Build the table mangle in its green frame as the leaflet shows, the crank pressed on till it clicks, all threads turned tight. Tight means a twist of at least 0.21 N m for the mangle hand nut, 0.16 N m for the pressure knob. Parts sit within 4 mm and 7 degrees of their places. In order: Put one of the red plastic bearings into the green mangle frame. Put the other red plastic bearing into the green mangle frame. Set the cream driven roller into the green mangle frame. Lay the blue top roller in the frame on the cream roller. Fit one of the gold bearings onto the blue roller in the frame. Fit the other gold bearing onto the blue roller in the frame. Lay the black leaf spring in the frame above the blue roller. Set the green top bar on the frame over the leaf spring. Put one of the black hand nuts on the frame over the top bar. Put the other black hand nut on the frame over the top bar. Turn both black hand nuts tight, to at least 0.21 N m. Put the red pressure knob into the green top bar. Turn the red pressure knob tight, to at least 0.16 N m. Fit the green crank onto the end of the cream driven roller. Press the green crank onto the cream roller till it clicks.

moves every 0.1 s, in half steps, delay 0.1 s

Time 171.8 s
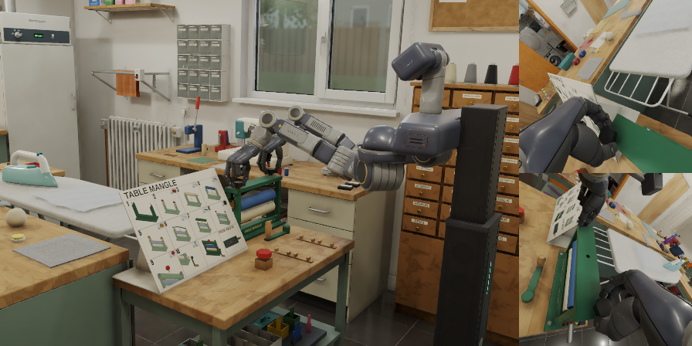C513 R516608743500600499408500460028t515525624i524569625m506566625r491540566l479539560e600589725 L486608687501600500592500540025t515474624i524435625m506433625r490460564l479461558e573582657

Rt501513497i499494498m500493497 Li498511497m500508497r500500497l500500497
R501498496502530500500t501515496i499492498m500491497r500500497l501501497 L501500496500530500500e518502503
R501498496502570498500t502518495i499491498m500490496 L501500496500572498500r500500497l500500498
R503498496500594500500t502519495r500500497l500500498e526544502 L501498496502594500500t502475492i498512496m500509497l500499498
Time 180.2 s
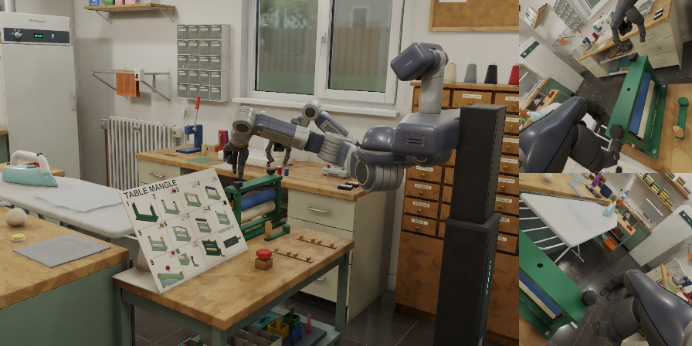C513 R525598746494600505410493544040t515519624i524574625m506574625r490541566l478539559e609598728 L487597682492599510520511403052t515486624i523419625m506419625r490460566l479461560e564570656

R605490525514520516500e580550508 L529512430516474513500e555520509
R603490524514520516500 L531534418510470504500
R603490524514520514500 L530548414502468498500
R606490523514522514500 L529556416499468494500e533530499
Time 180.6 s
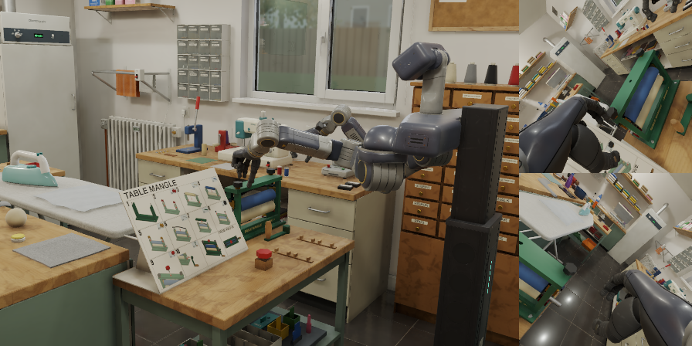C513 R548595752482597517420476555040t515519624i524574625m506574625r490541566l478539559e626610730 L494601666481597518538524410055t515488624i523418625m506418625r490460566l479461560e577575658

R605490525514522516500 L531562420496470487500e525526498
R605488525514520516500 L530564422492472485500e517528497
R603488524516520517500 L526566423490472484500e513530496
R604490522516520517500 L526568423490472484500e511530496
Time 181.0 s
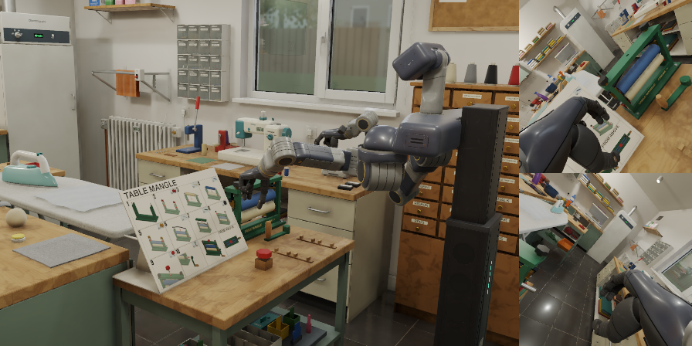C513 R571593759474592531434460563040t515519624i524574625m506574625r490541566l478539559e641621725 L500615649486599510559516421055t515488624i523418625m506418625r490460566l479461560e583581658

R602490522514520516500 L526566423490470484500e511526496
R600490522514520514500 L526564425490472484500e505524495
R588492520512518512500 L524558435492476487500e501520494
R571494515508514511500 L518546448494480489500
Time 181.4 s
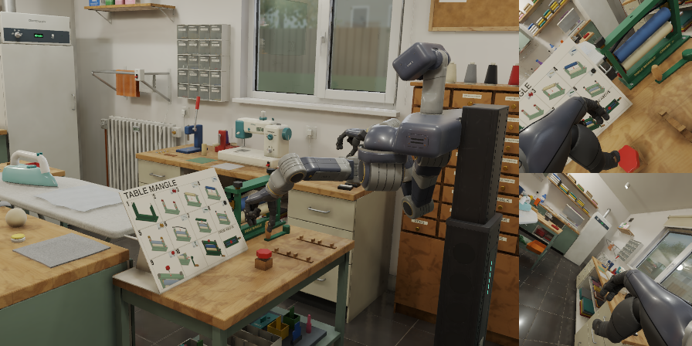C513 R592591765469584544449446567040t515519624i524574625m506574625r490541566l478539559e653631714 L507629633497600502575504434055t515488624i523418625m506418625r490460566l479461560e585587657

R539496508505508507500 L511526471497488493500
L502508488
R500498498
hold
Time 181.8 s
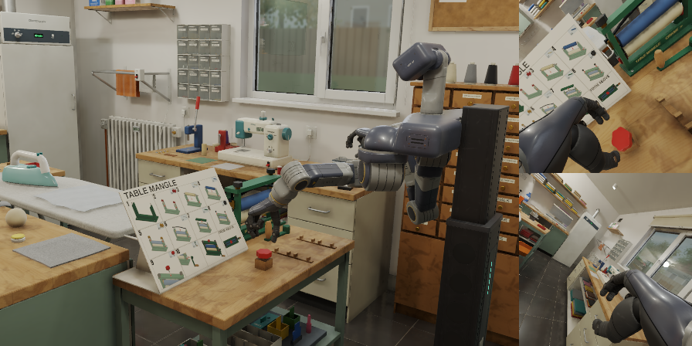C513 R600590767468581549455442568040t515519624i524574625m506574625r490541566l478539559e656635708 L509634628501600500580500440055t515488624i523418625m506418625r490460566l479461560e585590656

R501498496
hold
hold
R501496494
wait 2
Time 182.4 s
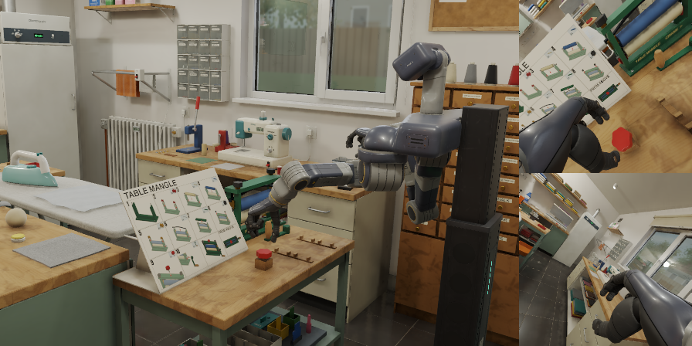C513 R600590766468581549455442568040t515519624i524574625m506574625r490541566l478539559e656634709 L508634628501600500580499440055t515488624i523418625m506418625r490460566l479461560e585590656

hold
L502528500
L504556501
L504562501
L500550498e509520493
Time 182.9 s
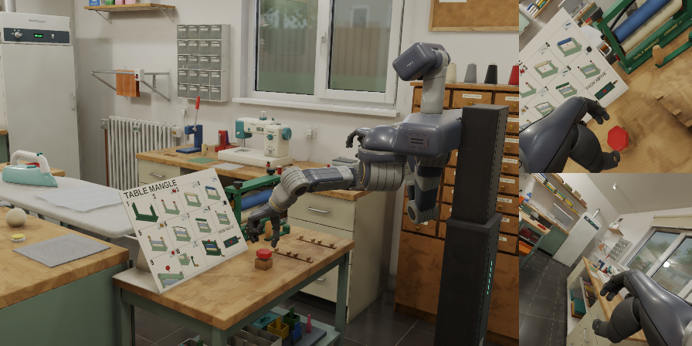C513 R600590766468581549455442568040t515519624i524574625m506574625r490541566l478539559e656634709 L509640628501600500580499440055t515488624i523418625m506418625r490460566l479461560e587593655

L501530496
hold
hold
hold
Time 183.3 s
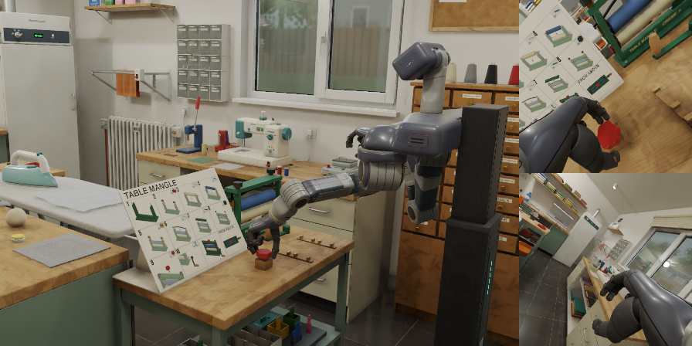C513 R600590766468581549455442568040t515519624i524574625m506574625r490541566l478539559e656634709 L509647628501600500580499440055t515488624i523418625m506418625r490460566l479461560e588596654

hold
Lt500495500i500504500m500504500
Lt500489500i500511500m500512500
Lt501495500i500502500m500501500
Li500502500m500501500
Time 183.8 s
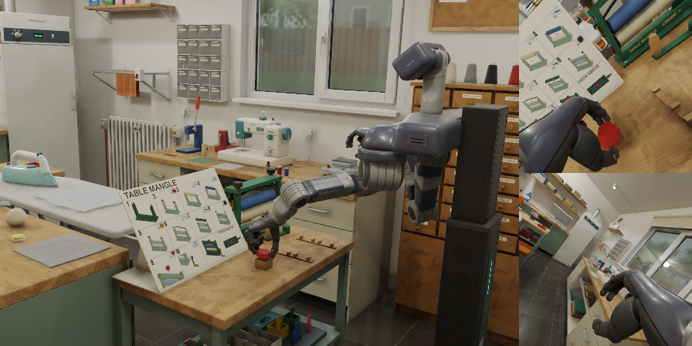C513 R600590766468581549455442568040t515519624i524574625m506574625r490541566l478539559e656634709 L509647628501600500580499440042t515482624i523425625m506425625r490460566l479461560e588596654

Lt501498500i500502500m500501500
Lt501491499i500507499m500507499r500500498l500500498
Lt501484497i500509498m500509498r500500497l501500497
Lt501484497i499509498m500508498
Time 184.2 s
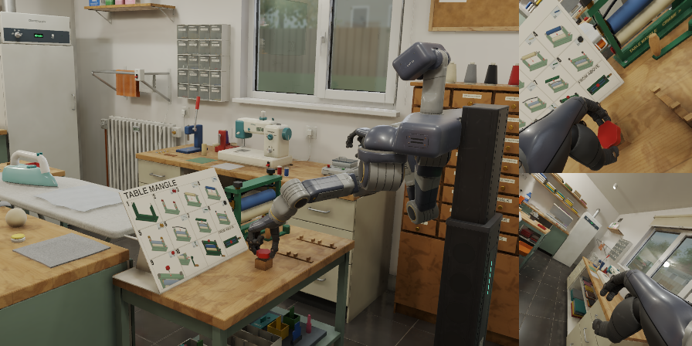C513 R600590766468581549455442568040t515519624i524574625m506574625r490541566l478539559e656634709 L509647628501600500580499440040t515481624i524426625m506425625r490460565l478461559e588596654

L500494498t501483496m500508498r500500497l501499497
L500468498t501483497i499509499r500500497
L500440498l500500498
L500422498r500500497l500500498e486462512
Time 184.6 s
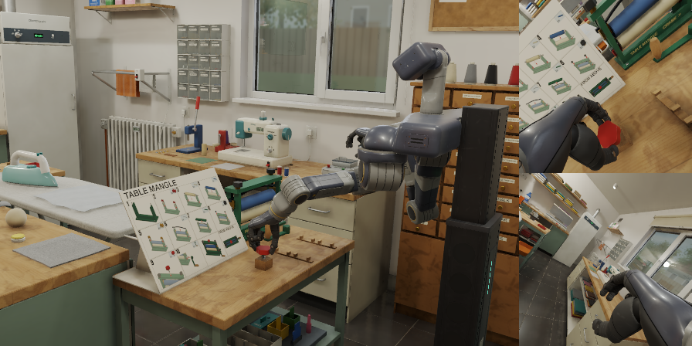C513 R600590766468581549455442568040t515519624i524574625m506574625r490541566l478539559e656634709 L509643628500600500580500440039t515480624i524426625m506426625r490460561l479460555e588595655

L500414498e484454514
R500498498 L499418496r500499497l500499498e484460512
L499432496e485466508
L501462496e491478505
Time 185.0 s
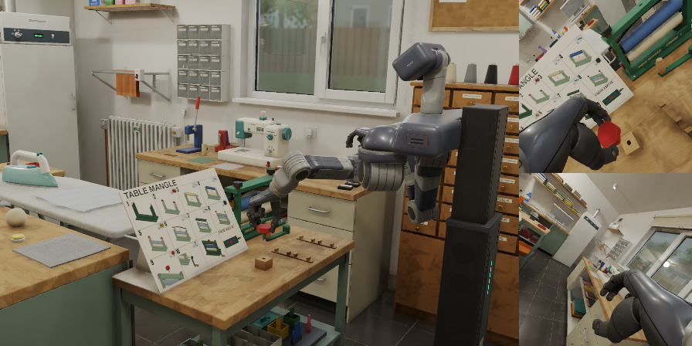C513 R600590767468581549455442568040t515519624i524574625m506574625r490541566l478539559e656634709 L509625628500600500580500440039t515480624i524426625m506426625r490459558l479460553e585587657

L501488496r500499499l500499499
L500498498
hold
Lr499499499l500499499 B500499500
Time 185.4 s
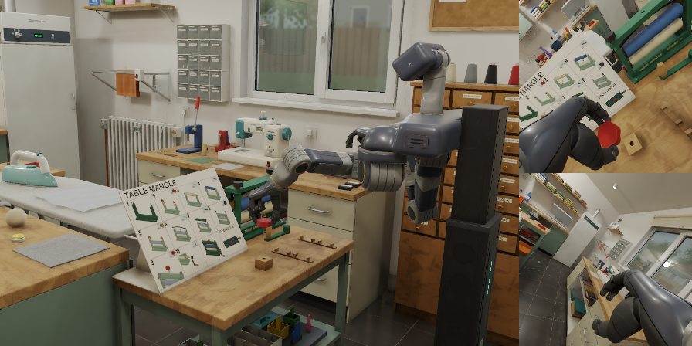C513 R600590767468581549455442568040t515519624i524574625m506574625r490541566l478539559e656634709 L509622628501600500580499440039t515480624i524426625m506426625r490458557l478459552e584584658

B500492500
B500478500
B500464500
B500454500
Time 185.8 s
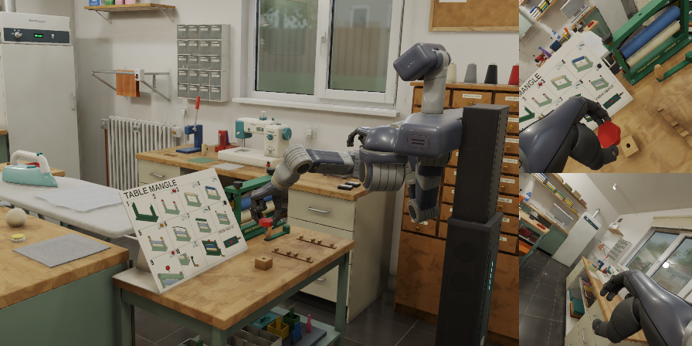C513 R602589770468581549455441567040t515519624i524574625m506574625r490541566l478539559e658634712 L511622632501600500580499440039t515480624i524426625m506426625r490458556l478458551e586584661

B499451500
B499454500
B500463500
L496502489 B500476500
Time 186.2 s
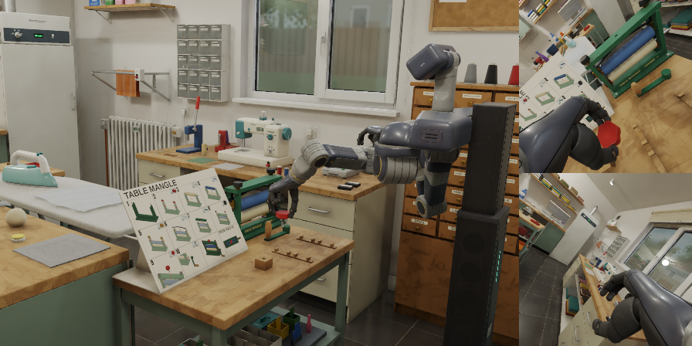C513 R616591789468581548455442568040t515519624i524574625m506574625r490541566l478539559e670634728 L525622651500600499580500440039t515480624i524426625m506426625r490458556l478458551e599584677

hold
hold
hold
hold
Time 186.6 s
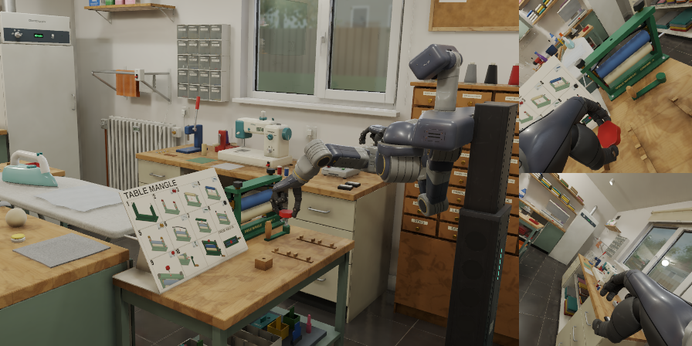C513 R617590790468581549455442568040t515519624i524574625m506574625r490541566l478539559e674634734 L527622652501600500580499440039t515480624i524426625m506426625r490458556l478458551e601584682

hold
hold
hold
Lt502483496
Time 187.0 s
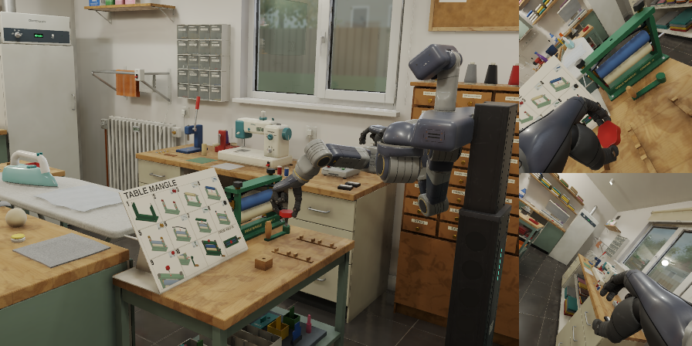C513 R618590791468581548455442568040t515519624i524574625m506574625r490541566l478539559e674634733 L527622653500600500580499440039t515480624i524426625m506426625r490458556l478458551e602584682

hold
hold
L490482525506490503500
L480466552509480505500
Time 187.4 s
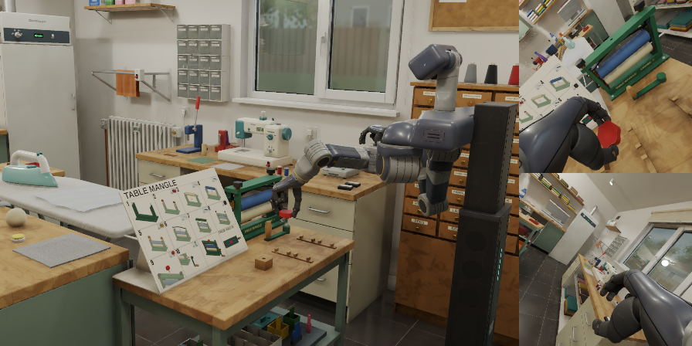C513 R618590791468581549455442568040t515519624i524574625m506574625r490541566l478539559e674634733 L527622653500600500581500441039t516480624i524426625m506426625r490458556l478458551e602584682

L473456569511474506500
L470454572513472506500e545484497
L468452576513470508500e539486494
L468452576515470508500e533490495
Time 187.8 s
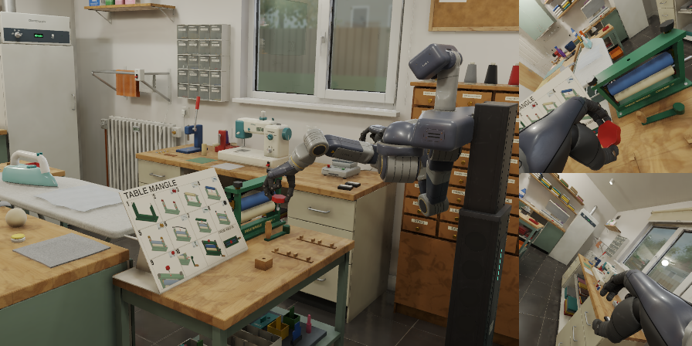C513 R618590791468581549455442568040t515519624i524574625m506574625r490541566l478539559e674634733 L520612669495600509590508458039t516480624i524426625m506426625r490458556l478458551e611581682

L470452576515470508500e525494496
L470452576513470506500e512496498
L467454580511470506500e502500500
L467458580510470504500e490496502
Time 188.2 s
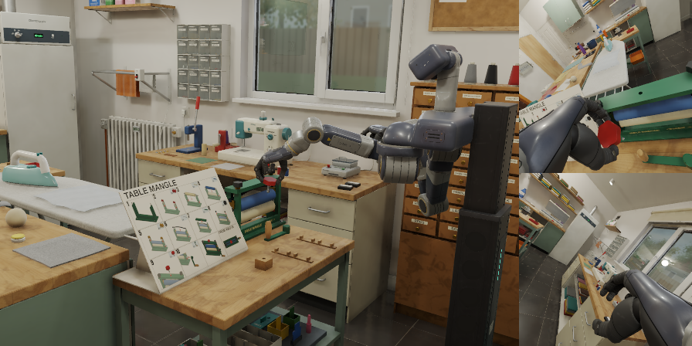C513 R618590791468581549455442568040t515519624i524574625m506574625r490541566l478539559e674634733 L513602687487598516597516480039t516480624i524426625m506426625r490458556l478458551e617579681

L465464582506468501500e477496505
L465470582501468496500
L469486572494472489500
L474502561487478482500
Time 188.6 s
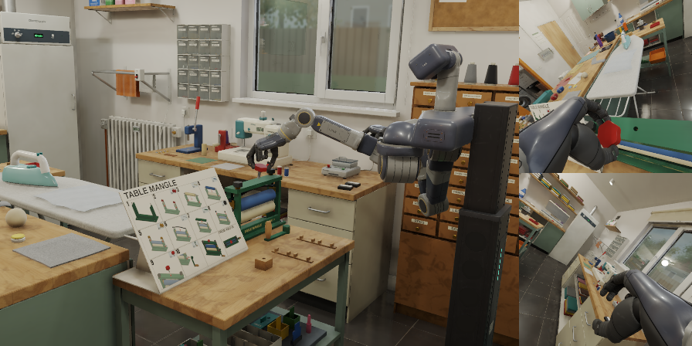C513 R618590791468581549455442568040t515519624i524574625m506574625r490541566l478539559e674634733 L505595705485598514599515503039t516480624i524426625m506426625r490458556l478458551e611578682

L478510551483482477500
L479512541483484479500
L489506521490492488500
L499502504
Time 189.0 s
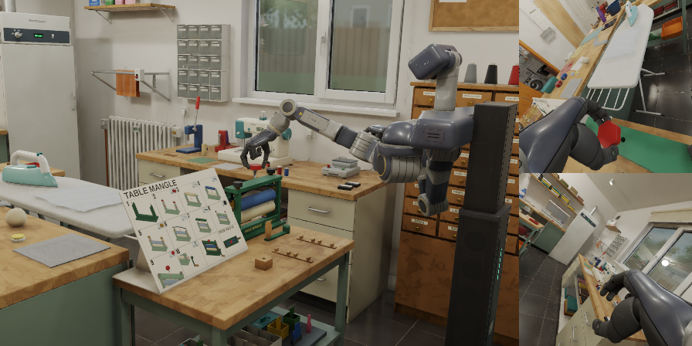C513 R618590791468581549455442568040t515519624i524574625m506574625r490541566l478539559e674634733 L501598715499600500599501515039t516480624i524426625m506426625r490458556l478458551e594573682

L504498499
hold
hold
L500506498500500498500
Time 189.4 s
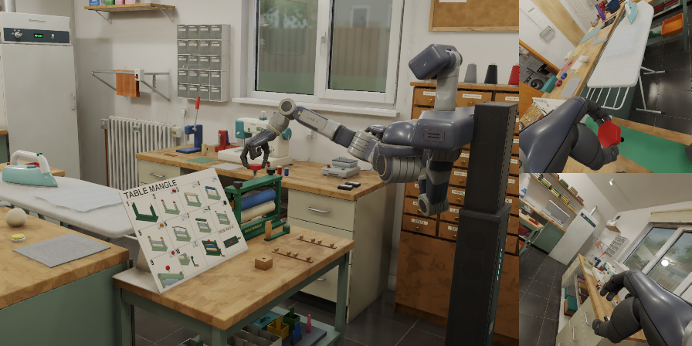C513 R618590791468581549455442568040t515519624i524574625m506574625r490541566l478539559e674634733 L501597715499600500599501515039t516480624i524426625m506426625r490458556l478458551e592572682

L500512498
L502512498
L502512498
L502510498
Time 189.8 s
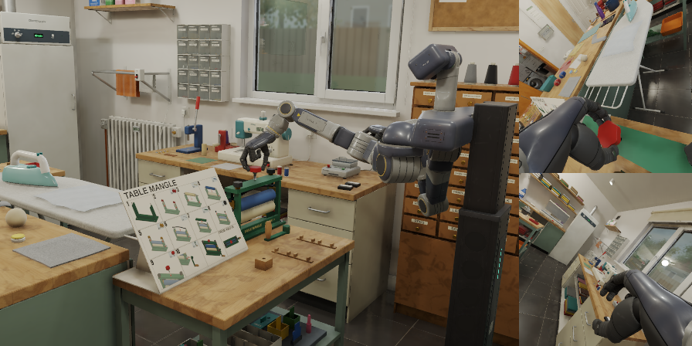C513 R618590791468581549455442568040t515519624i524574625m506574625r490541566l478539559e674634733 L501600716500600500599500515039t516480624i524426625m506426625r490458556l478458551e592573682

L501510496
hold
hold
hold
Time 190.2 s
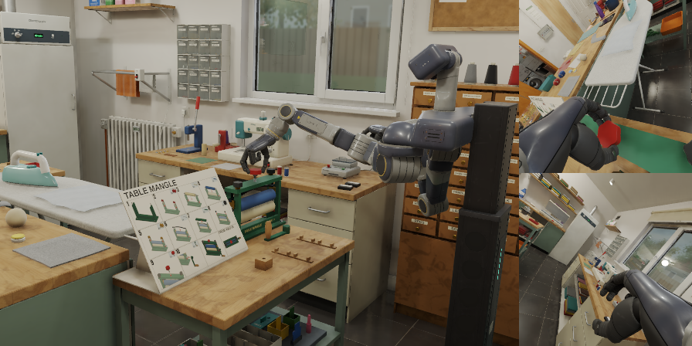C513 R618590791468581549455442568040t515519624i524574625m506574625r490541566l478539559e674634733 L501602715500600500599500515039t516480624i524426625m506426625r490458556l478458551e593574682

hold
hold
hold
hold
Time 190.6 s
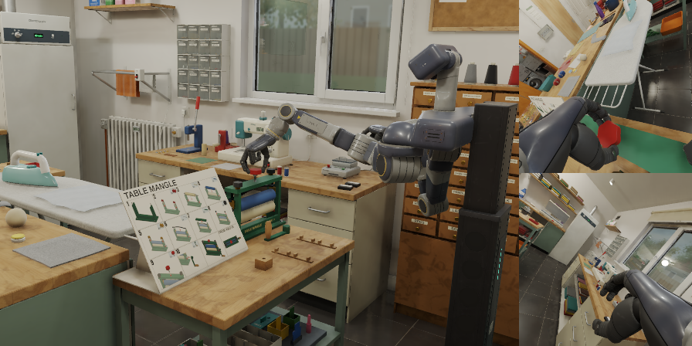C513 R618590791468581549455442568040t515519624i524574625m506574625r490541566l478539559e674634733 L501602715500600500599500515039t516480624i524426625m506426625r490458556l478458551e593574682

hold
L501508496t502481496i498511498m500509498
L501516496500506500500t502480495i498512498e504504501
L501514496502540500500m500510498e520496503
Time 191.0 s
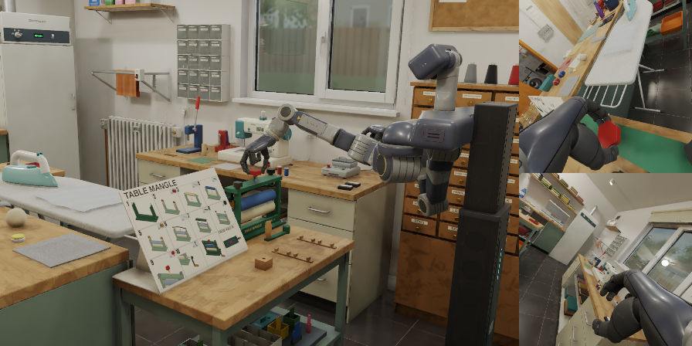C513 R618590791468581549455442568040t515519624i524574625m506574625r490541566l478539559e674634733 L501603715500600500599500515039t516480624i524426625m506426625r490458556l478458551e593575682

L501504496502576500500t502479495e522484503
L502500498502594500500
L502500498500596500500e484480500
L502500498500600500500e454502497
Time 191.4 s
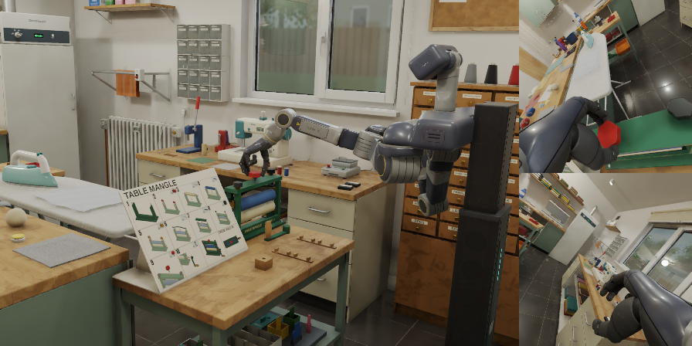C513 R618590791468581549455442568040t515519624i524574625m506574625r490541566l478539559e674634733 L501604715501600501592499461039t516480624i523426626m506426625r490458556l478458551e597572683

L502500498500606500500
L502500498500610500500
L502500500502612500500
L502500498502608500500e394474463
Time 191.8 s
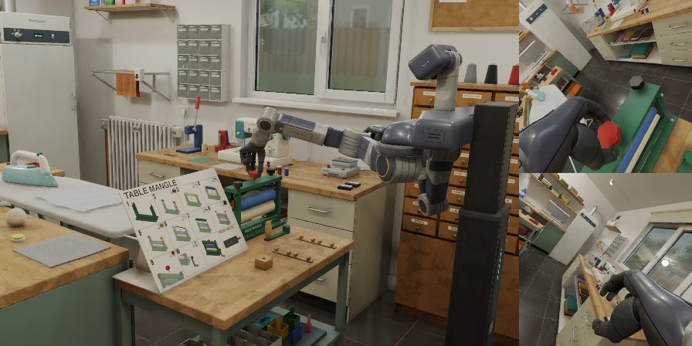C513 R618590791468581549455442568040t515519624i524574625m506574625r490541566l478539559e674634733 L501604715501600499537499407039t516480624i523427626m506427625r490458556l478458551e583569681

L502500498502598500500e402468454
L502498498502588500500
L502498498502556500500
hold
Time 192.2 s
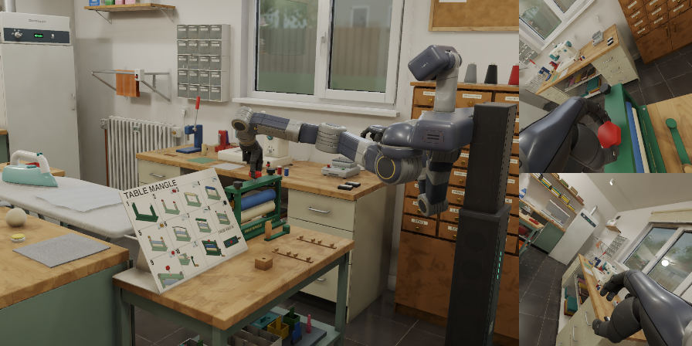C513 R617590791468581549455442568040t515519624i524574625m506574625r490541566l478539559e674635734 L501604715500600500469500405038t516480624i523427626m506427625r490458556l478458551e562564671

L504498499500502500500
Lt500478495
hold
Lt500483496i499508498m500507498
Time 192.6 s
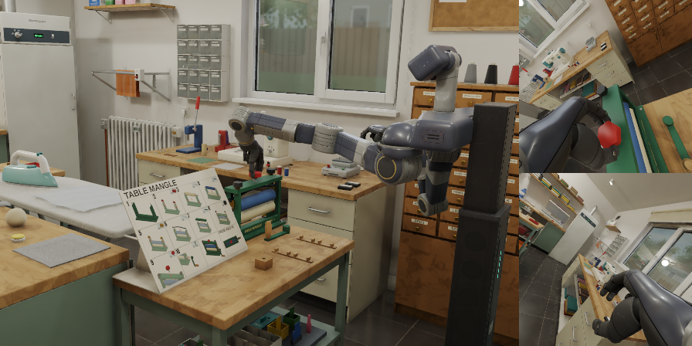C513 R618590791468581549455442568040t515519624i524574625m506574625r490541566l478539559e674634734 L501604715500600500465500406038t516480624i523427626m506427625r490458556l478458551e559564669

L504498499500498500500t500493499i500503499m500503499
L502498498500496500500t501501500i500499500m500499500
L502498498500488500500t501502500i500498500m500498500
L503500496500478500500t501502500i500496500m500497500
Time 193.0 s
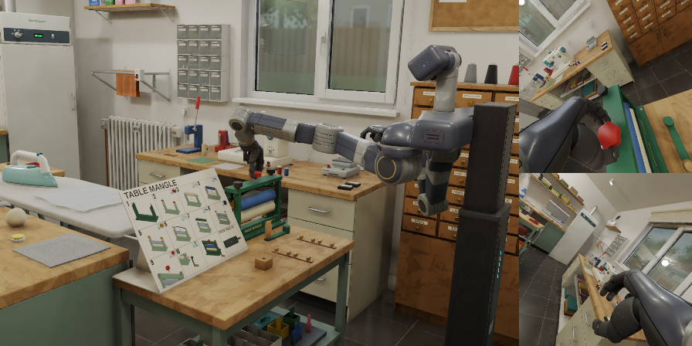C513 R618590791468581549455442568040t515519624i524574625m506574625r490541566l478539559e674634734 L501604715501600500468500405042t516482624i523426626m506426625r490458556l478458551e560564669

L503500496500450500500t501503500i500495500m500496500
L500500498500418500500t500504500i500495500m500495500r500502503l500500502e588506544
L500498498500400500500t499503500m500496500r500502506l501502505
L503498496498396500500r500502506l501503505
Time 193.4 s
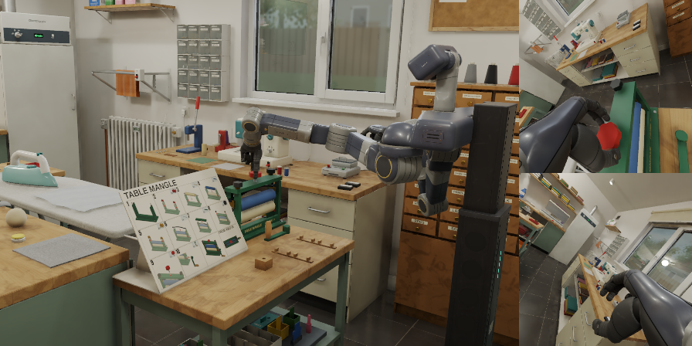C513 R618590791468581549455442568040t515519624i524574625m506574625r490541566l478539559e674634734 L501604715501600501513500401050t516486624i523421625m506421625r490459558l478458552e572565676

L501500496498396502500r500500503l501502505e591534524
L499498496498394502500t499500500r500500502l500500503
L499498496498398500500r500500502l500500502e553536508
L498498498500402500500l500500502
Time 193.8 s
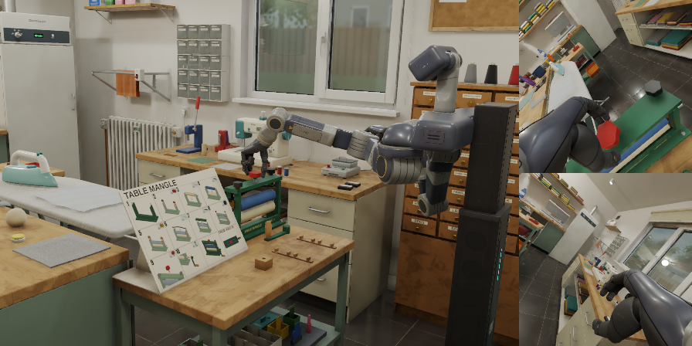C513 R618590791468581548455442568040t515519624i524574625m506574625r490541566l478539559e674635734 L501604715501600500579499439052t515487624i523420625m506420625r490460563l478460558e591571682

L498500498500404502500r500500502
L500500498498404502500r500500502
L498498498500420502500e474504498
L499498496502458500500
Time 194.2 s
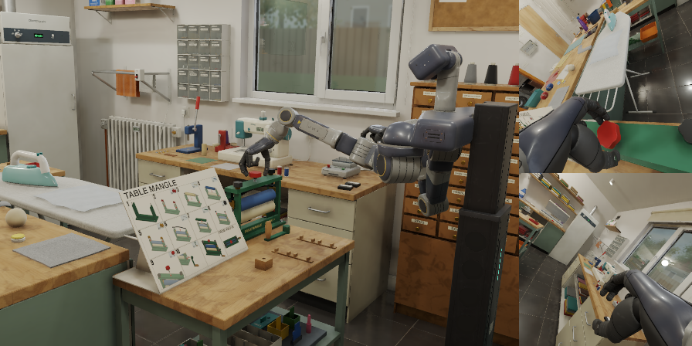C513 R618590791468581549455442568040t515519624i524574625m506574625r490541566l478539559e674634733 L501604715500600499600500504052t515487624i523420625m506420625r490460565l478460559e594578682

hold
L501498496500500500500
hold
hold
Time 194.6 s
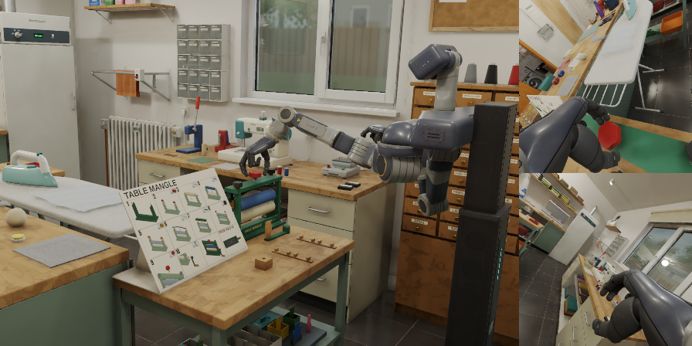C513 R618590791468581549455442568040t515519624i524574625m506574625r490541566l478539559e674634733 L501604715500600500599500515052t515487624i523420625m506420625r490460566l478460559e593577682

hold
hold
L500500498
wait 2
L503500496t500496500i501503500m500504500
Lt500489500i501511500m500511500
Lt500495500i500502500m500503500
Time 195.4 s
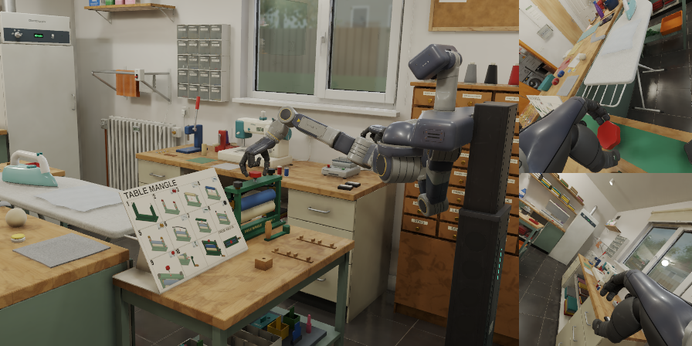C513 R618590791468581549455442568040t515519624i524574625m506574625r490541566l478539559e674634733 L501605715500600500599500515049t515485624i524421625m506422625r490460566l478460559e592578682

Lt500499500i500502500m500501500
Lt500496499i499504499m500504498
Lt501487498i499509499m500509498r500499498l501500498
Lt502479496i499512498m500512497r500500497
L500498498t502479495l501500497
L500498498500504500500t502478495i499512498m499512497r500500497
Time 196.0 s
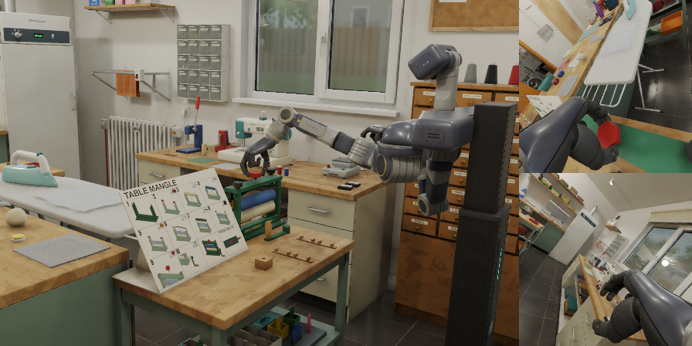C513 R618590791468581549455442568040t515519624i524574625m506574625r490541566l478539559e674634733 L501605715500600500599500515039t515480624i524426625m507426625r490459564l479460558e593578682

L500498498500536500500r500500497l501500498
L502498498502574498500l500500498
L502498498502592500500m500511497r500500497l500500498
L502500498500596500500e488492498
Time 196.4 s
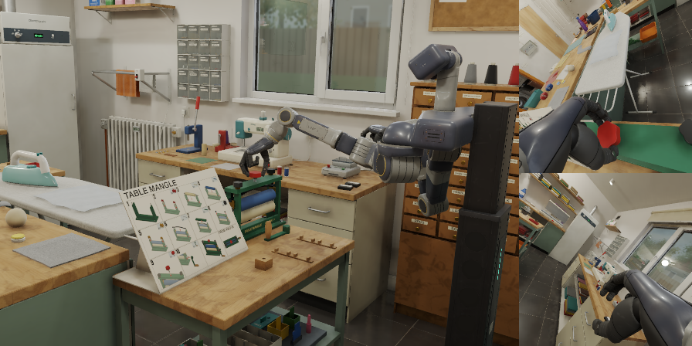C513 R618590791468581549455442568040t515519624i524574625m506574625r490541566l478539559e674634733 L501605715501600500599499488038t515480624i524427626m506427625r490460561l479460555e595577682

L502500498500598500500r500499497l500499498e452504495
L500500498500604500500
L500500498502610500500
L502498498502612500500r500499498l500499498
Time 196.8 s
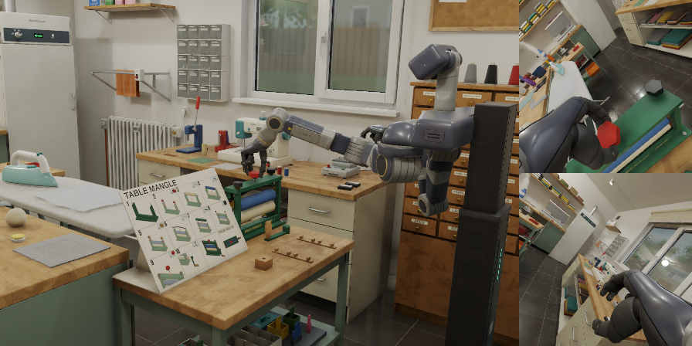C513 R618590791468581549455442568040t515519624i524574625m506574625r490541566l478539559e674634733 L501605715501600499565499424038t515480624i524427626m506427625r490459558l478459553e587576681

L502498498502608500500e398464466
L500498498502600500500e400462456
L502498498502590500500m500510497r500498499
L502498498502558500500
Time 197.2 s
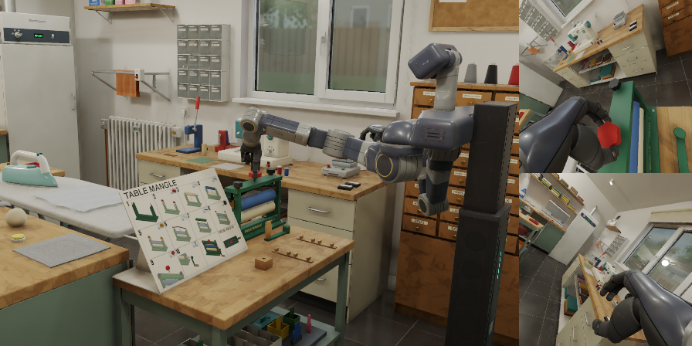C513 R617590791468581549455442568040t515519624i524574625m506574625r490541566l478539559e674634733 L501605715501600500491500400038t516481625i524427626m506428625r490458556l478459551e567569674

L502498498502524500500
hold
hold
L502498498500496500500t500481496i499509498m500508498
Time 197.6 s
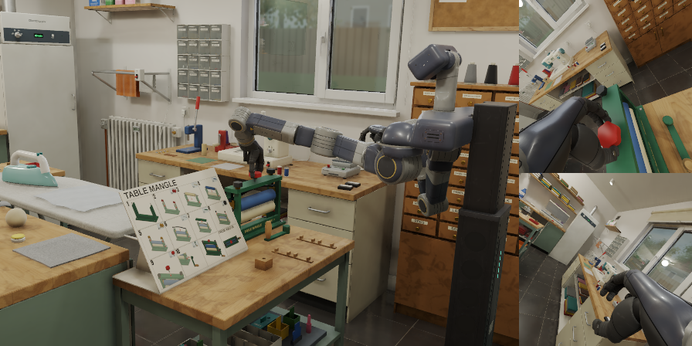C513 R618590791468581549455442568040t515519624i524574625m506574625r490541566l478539559e674634733 L501605715500600500465500406038t516481625i524427626m506428625r490457556l478458551e559567669

L502500498500494500500t500492499i500504499m500503499
L502500498500488500500t500501500i500499500m500499500
L502498498500476500500t501502500i500498500m500498500
L500500498500446500500t501502500i500496500m500497500e556504533
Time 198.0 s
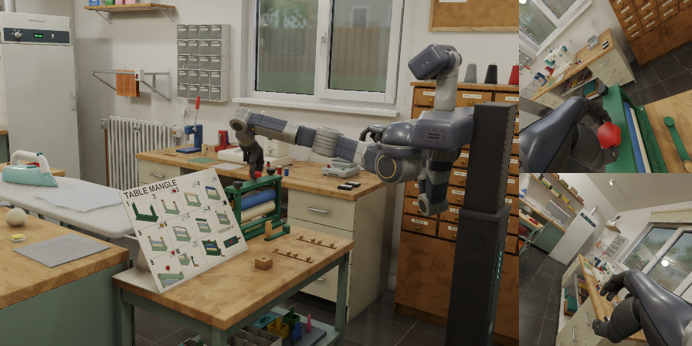C513 R618590791468581549455442568040t515519624i524574625m506574625r490541566l478539559e674634733 L501605715500600500469500405040t515482625i524427626m506427626r490457556l478458551e560567670

L502500498500416500500t501503500i500496500m500496500
L505500497500400500500t501505500i500494500m500494500r500502504l500501503
L503498496498396500500t500504500
L499498496498394500500t500501500r500502507l501502506e586532521
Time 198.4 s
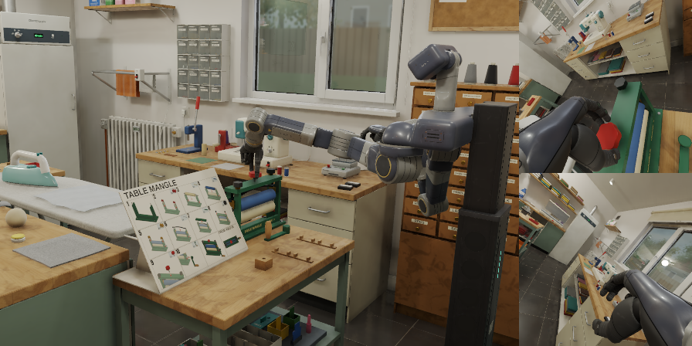C513 R618590791468581549455442568040t515519624i524574625m506574625r490541566l478539559e674634733 L501605716501600500524500403049t516486625i524422626m506422626r490457556l478459551e577571679

L499500496500394500500t499499500
L499500496500396502500r500500503l500500503
L500498498498398502500r500500502l500500502e530526503
L500498498498400500500r500500502l500500502
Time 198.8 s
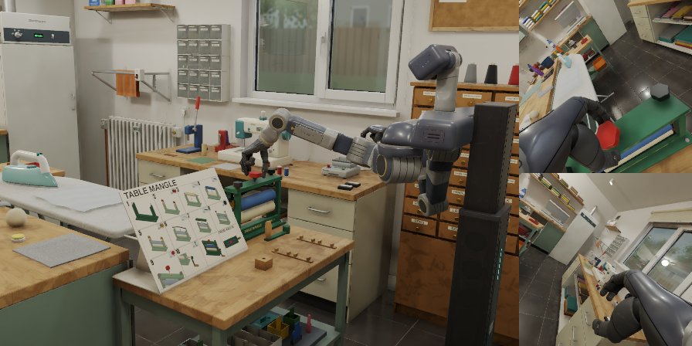C513 R618590791468581549455442568040t515519624i524574625m506574625r490541566l478539559e674634734 L501605715501600501586499448053t515487625i524419626m506419626r490459563l479461557e592578682

L500498498500400500500
L499500496500428502500r500500502
L497500495500468502500
hold
